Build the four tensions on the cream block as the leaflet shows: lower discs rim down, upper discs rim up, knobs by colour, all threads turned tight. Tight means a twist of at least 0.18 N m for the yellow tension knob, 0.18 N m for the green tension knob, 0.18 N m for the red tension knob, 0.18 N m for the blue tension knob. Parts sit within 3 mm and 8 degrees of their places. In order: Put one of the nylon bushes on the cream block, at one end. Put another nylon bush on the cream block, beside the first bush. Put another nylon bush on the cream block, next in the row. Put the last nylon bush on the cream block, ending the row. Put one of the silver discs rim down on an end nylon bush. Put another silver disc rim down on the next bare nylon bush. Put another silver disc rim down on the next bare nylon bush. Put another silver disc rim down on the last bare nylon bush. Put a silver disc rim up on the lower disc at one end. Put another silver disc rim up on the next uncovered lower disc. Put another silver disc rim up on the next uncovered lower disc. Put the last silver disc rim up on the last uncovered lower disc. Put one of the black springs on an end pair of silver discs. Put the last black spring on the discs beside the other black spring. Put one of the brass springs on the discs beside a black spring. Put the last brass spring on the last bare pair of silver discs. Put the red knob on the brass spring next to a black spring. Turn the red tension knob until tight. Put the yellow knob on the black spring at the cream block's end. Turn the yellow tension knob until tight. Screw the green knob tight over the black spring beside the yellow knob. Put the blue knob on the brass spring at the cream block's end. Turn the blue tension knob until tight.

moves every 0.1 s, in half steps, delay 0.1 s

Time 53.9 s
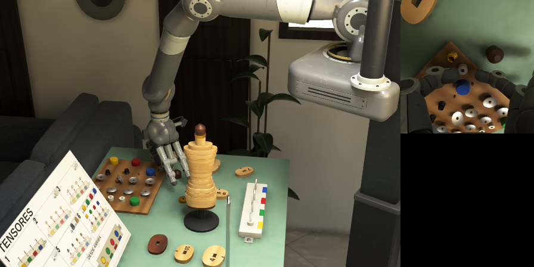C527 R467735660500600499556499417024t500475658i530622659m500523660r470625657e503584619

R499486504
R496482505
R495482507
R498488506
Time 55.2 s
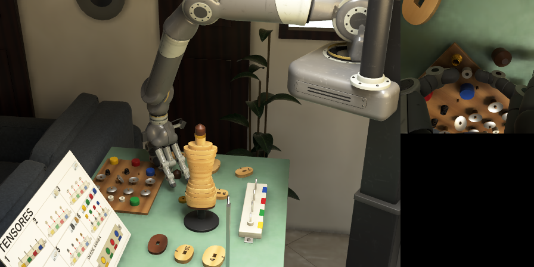C527 R466739662500600500556500417024t500475658i530622659m500523660r470625657e503588620

R500504500
Rm500501501
Rt500505501i500503497m500497501
Rt500506501m500496501
hold
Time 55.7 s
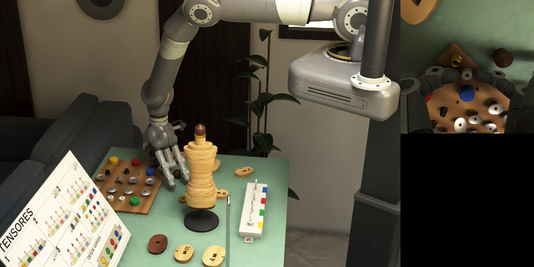C527 R466739662500600500556500417023t500476658i530622660m500522660r470625657e503589620

Rm500495500
Rt500503500m500495500
Rt500503500m500495500
R503504499500500500500t500503500m500495500
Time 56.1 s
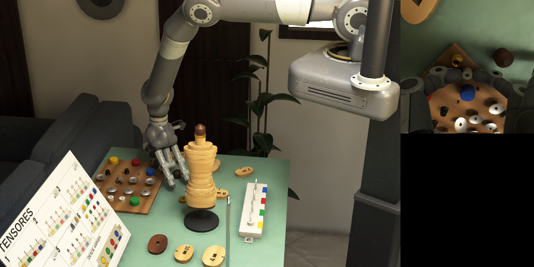C527 R465739662500600500556500417015t500480658i530621660m500518660r470625657e503589620

Rt500500499i500503497m500498499
Rt500501498i500500499m500496497r500497503
Ri500496503r500492506
Rt500503499i500495504m500495499r500491508
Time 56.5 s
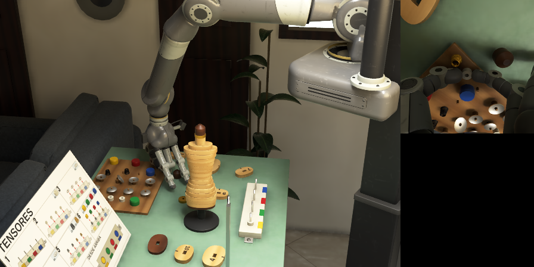C527 R466739662500600500556500417013t500480657i530619662m500517659r470624658e503588620

Ri500496503m500496499r500492506
Ri500498501r500492506
Ri500499500r500492506
Ri500501499r500492505
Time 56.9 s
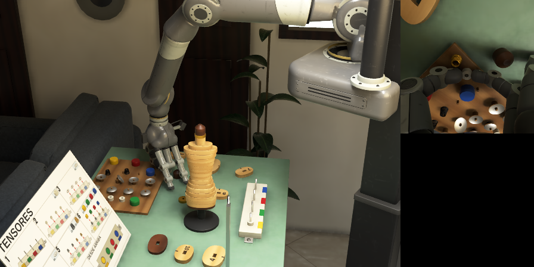C527 R465739662500600500556501417012t500480657i530609669m500516659r470613666e503589620

hold
R500496500
R500484500i500503498r500496502
R500470500r500495503
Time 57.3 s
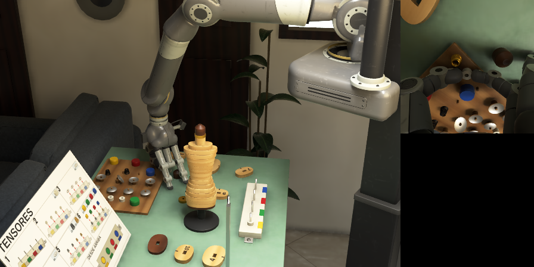C527 R465739662500600500556500417012t500480658i530607671m500516659r470606671e503588620

R505458498
R518452492m500496499r500495502
R537454481500498500500
R561464467
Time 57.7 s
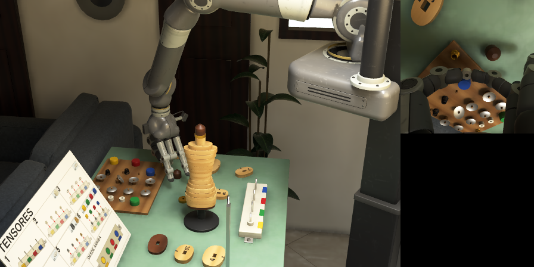C527 R468729660499600501556501417012t500480658i530609670m500516660r470601674e504580619

R581474457500498500500
R590482450
R591486448e523444523
R588488445e526450535
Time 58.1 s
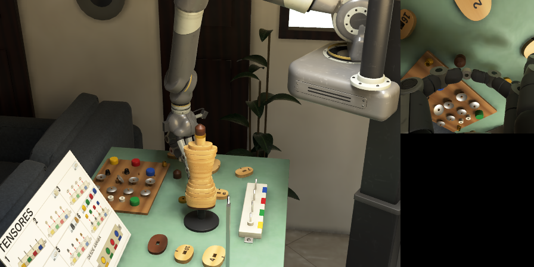C527 R486724650499600501557501418012t500480658i530609670m500516660r470599674e507565619

R587486442499502497500e530456547
R586486438499506497500
R583490434498506499500
R581492429498506499500
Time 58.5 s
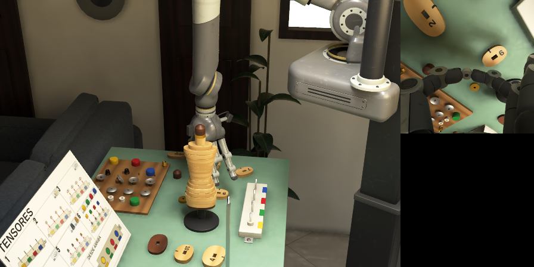C527 R505721637499600501555501417012t500480658i530609670m500516660r470599674e514554631

R578494426499506497500
R571498421
R564502417498500499500
R561504414500494500500e488538510
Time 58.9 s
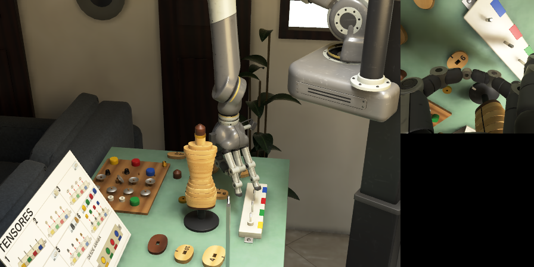C527 R522720620500600501553501415012t500480658i530609670m500516660r470599674e521555647

R557506412500488500500e474542489
R550512414498484499500e467548473
R542516424498484499500e465550466
R530520447500488500500e470546470
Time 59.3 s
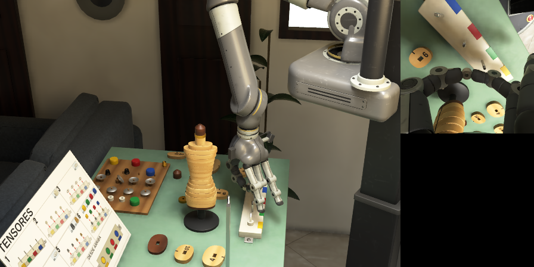C527 R534722601500600501560501420012t500480658i530609670m500516660r470599674e516565646

R518522468500492500500e480538480
R507514486e492522493
Re500508500
hold
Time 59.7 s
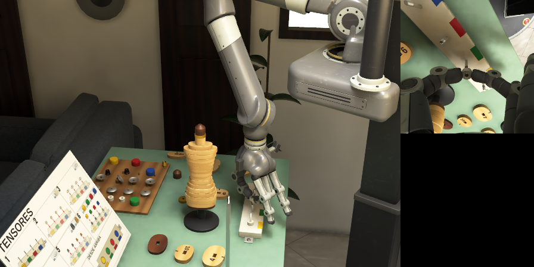C527 R537725595500600501564501423012t500480658i530609670m500516660r470599674e512573641

hold
hold
R501502503
R501502504498500499500
R499506502
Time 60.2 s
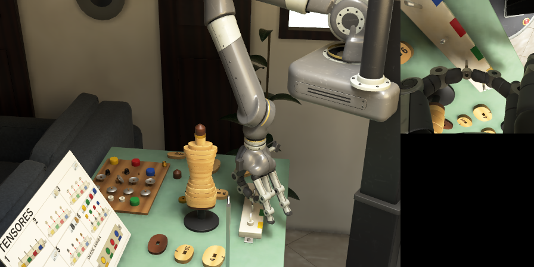C527 R537726595500600501564501423012t500480658i530609670m500516660r470599674e512573641

R500508500
R500510500
R500510500
R500510500
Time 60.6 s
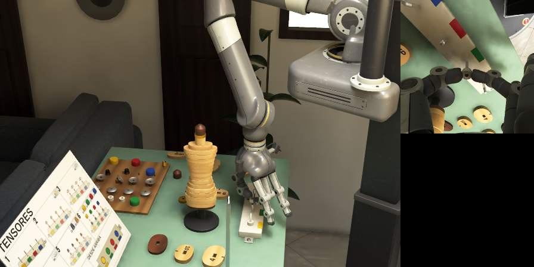C527 R537727595500600500564500423012t500480658i530609670m500516660r470599674e512575642

R500510500
R500510500
R500510500
R500510500
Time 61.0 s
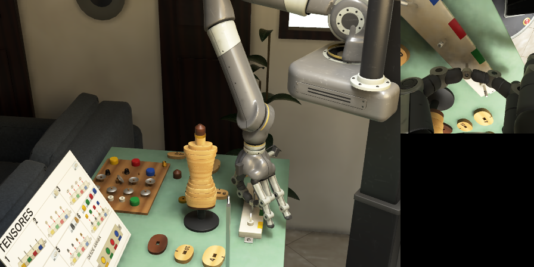C527 R537730595500600500564500423012t500480658i530609670m500516660r470599674e511577642

R500510500
R500510500
R502510501
R500510500
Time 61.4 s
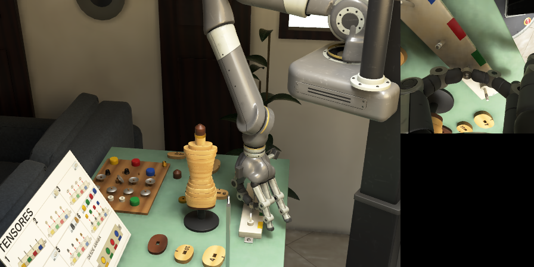C527 R537732595500600500564500423012t500480658i530609670m500516660r470599674e511580642

R499510502
R499510502
R500510500
R500510500
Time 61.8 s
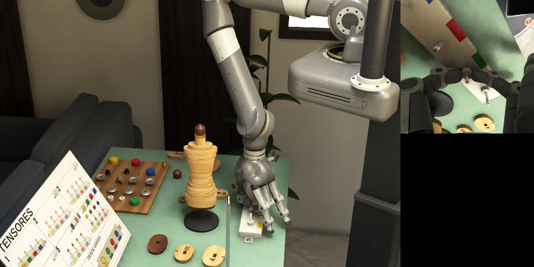C527 R537734595500600500564500423012t500480658i530609670m500516660r470599674e511582642

R500510500
hold
hold
hold
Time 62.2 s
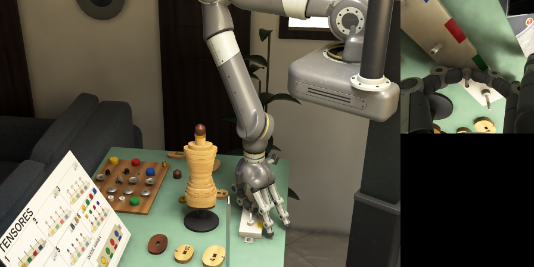C527 R537736595500600500564500423012t500481658i530609670m500516660r470599674e511584642

Rt500501500i500501499m500497499
Rt500500499i500501500m500499500
Rt500498500m500502500
Rt500497500i500501499m500503500
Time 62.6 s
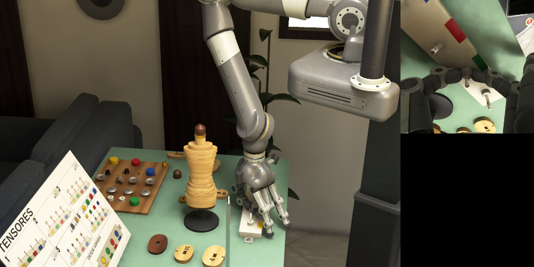C527 R537736595500600500564500423013t500480658i530608670m500516660r470599674e511584642

Rt500496500m500504500
Rt500496500
Rt500498500i500507495m500503500r500510494
Ri500511492r500517490
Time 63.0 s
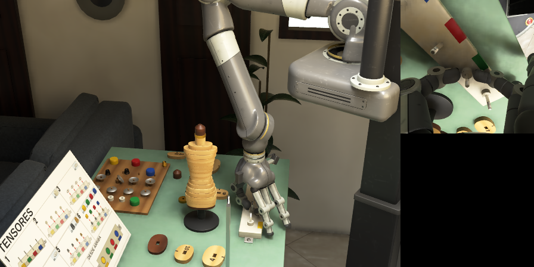C527 R537736595500600500564500423021t500476658i530608670m500520660r470600674e511584642

Ri500513490r500519488
Ri500510492r500515490
Ri500506494r500510493
Rr500506495
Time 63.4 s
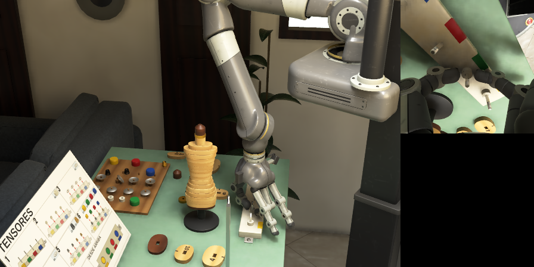C527 R537736595500600500564500423022t500476658i530622660m500522660r470620661e511584642

R500490500i500501499
R500474500r500502498
R499458504i500503497r500504496
R497446508i500505496
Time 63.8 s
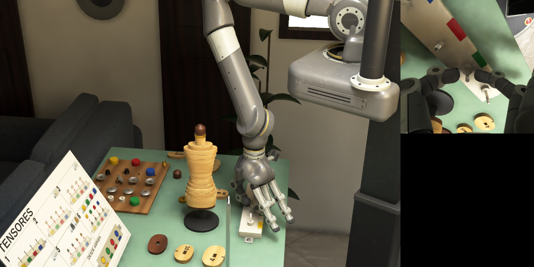C527 R537732595500600500564500423022t500476658i530621660m500522660r470621660e511581642

R486446527500502500500
R468458554500504500500e529420519
R453472577500506500500e533428516
R444482586500506500500e530438511
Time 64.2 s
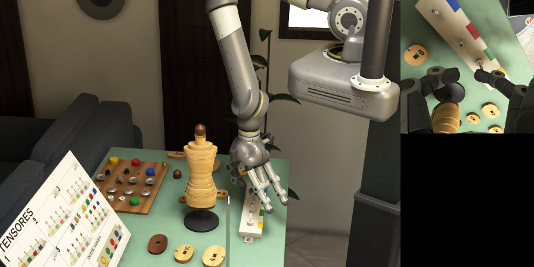C527 R532722604500600500563500422022t500476658i530623659m500522660r470622660e516566645

R439490586e521450501
R435496585500502500500e508462484
R430502581
R425508577500498500500
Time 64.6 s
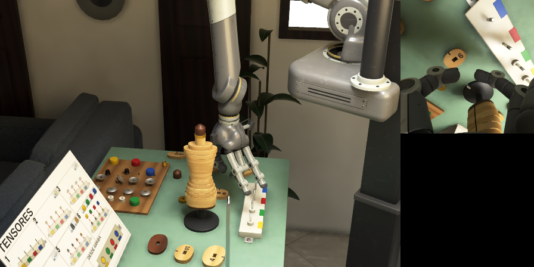C527 R518720623500600499561500420022t500476658i530623658m500522660r470622660e520555645

R418512568500494500500
R412514555502492501500
R402516541502490501500e451534393
R399518527502488501500e458546404
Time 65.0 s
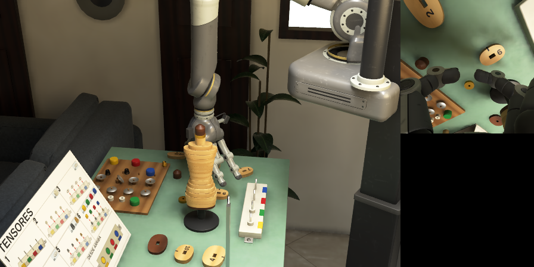C527 R499723637500600499564499423022t500476658i530623658m500522660r470622660e513555629

R398518512502488501500e467552420
R397516497502488501500e475552434
R395512484502490501500
R397510474502494501500
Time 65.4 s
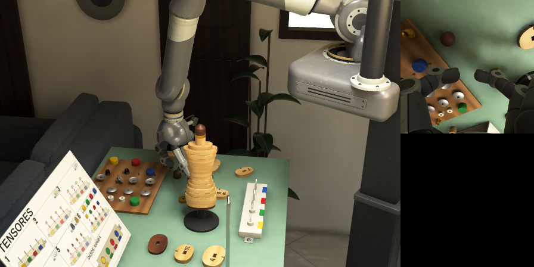C527 R476726639500600499571499430022t500476658i530623658m500522660r470622660e505566610

R400506464502496501500
R402504458499496502500
R404502455499496502500
R405502451
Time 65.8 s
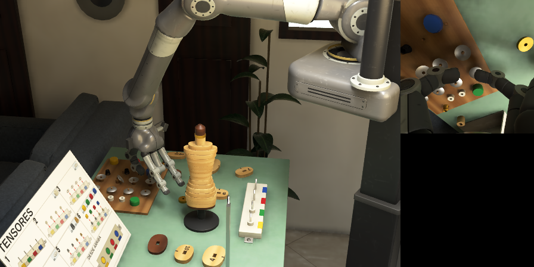C527 R454728631501600499573499432022t500476658i530623658m500522660r470622660e502578598

R409504450
R415508452
R431512462
R454516473
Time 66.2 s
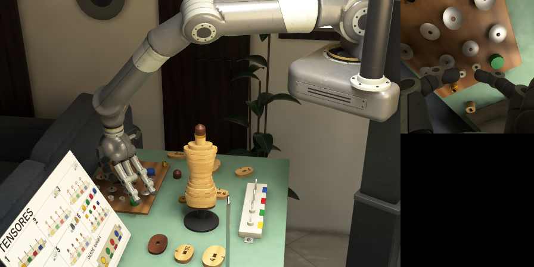C527 R434729620501600500574499432022t500476658i530623658m500522660r470622660e502591593

R478516486
R491508495
hold
hold
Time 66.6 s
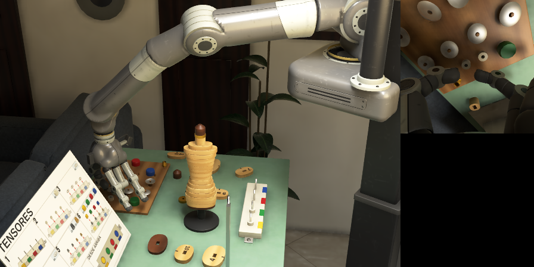C527 R430731617500600500574500432022t500476658i530623658m500522660r470622660e502600593

hold
R499516502
R501532503
R502540501502500501500
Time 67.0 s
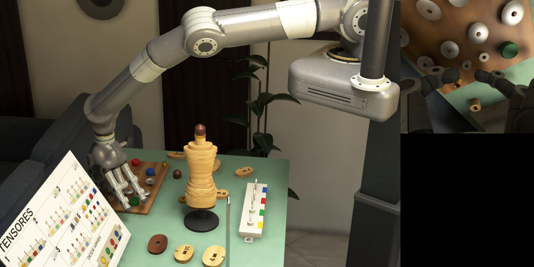C527 R429734617500600500574500432022t500476658i530623658m500522660r470622660e502601593

R500534500
R502522501
hold
hold
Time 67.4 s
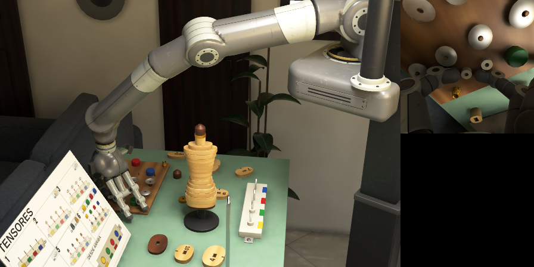C527 R430739617500600500574500432022t500476658i530623658m500522660r470622660e502607594

Rt500504500i500501499m500496500r500503497
Rt500505500
hold
Rt500504500m500496500
Rm500496500
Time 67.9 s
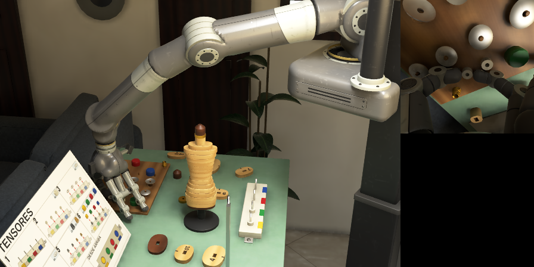C527 R429739617500600500574501432016t500479658i530623659m500519660r470621660e502607594

Rt500503500
Rt500499500m500499500
Rt500501499i500499501m500496498r500501499
Ri500495504r500496503
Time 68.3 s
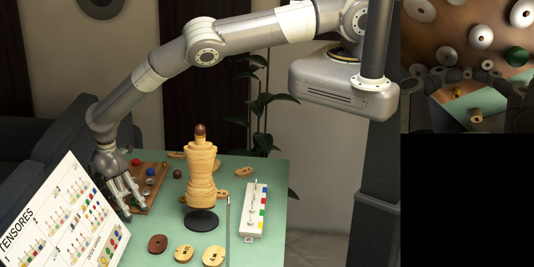C527 R429739617499600500574501432014t500481658i530623659m500518660r470621661e502607594

Rt500502499i500492506m500495498r500494505
Ri500491507m500496499r500494504
hold
Rt500503499i500492506r500498501
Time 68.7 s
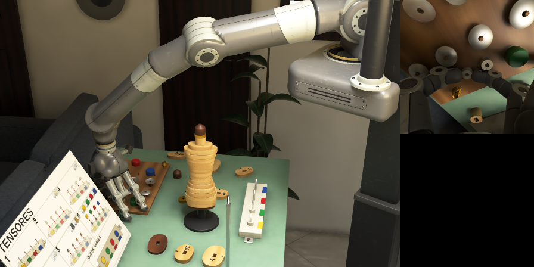C527 R430739617500600500574500432013t500480657i530620661m500517659r470614666e502607594

R500502500r500494504
R500494500i500492506r500492505
R499484502
R497472501i500492506e496464499
